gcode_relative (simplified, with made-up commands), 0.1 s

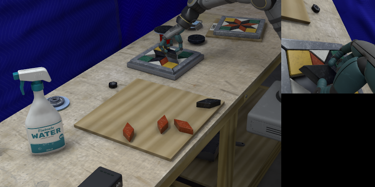R 551 50 64, -2 3 -100, 79 62 0, 17, tips 14 18 91, 14 58 92, 5 38 53. Base. Camera -273 1466 802, 50 -72 -49, -83 -55 -4

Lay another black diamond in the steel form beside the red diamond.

G91 G1 X0.5 Y-0.1 Z-0.4 A0.0 B0.0 C0.0 S2.3
